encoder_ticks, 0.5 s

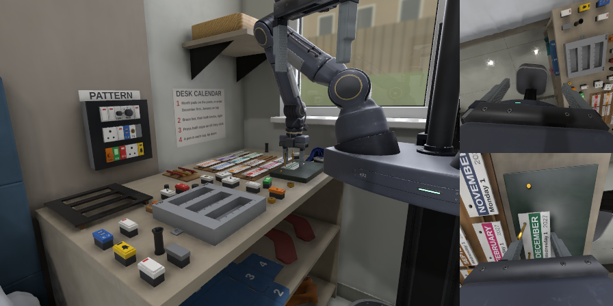R joints 62 33 -49 128 79 29 -11, 0 -473 815, 0 0 -100, -32 95 0, 57. L joints -42 36 -5 73 -13 84 41, 445 -34 1147, 0 0 -100, 0 -100 0, 110. Torso joints 552. Base. Camera 777 249 1093, -53 -82 -21, -84 54 -3
2749,2426,1492,3509,2944,2373,1922,57,1568,2460,1990,2877,1902,3002,2510,110,552,0,0,2048

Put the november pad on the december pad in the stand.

2741,2419,1479,3506,2921,2378,1941,72,1568,2460,1990,2877,1902,3001,2510,110,552,0,0,2048
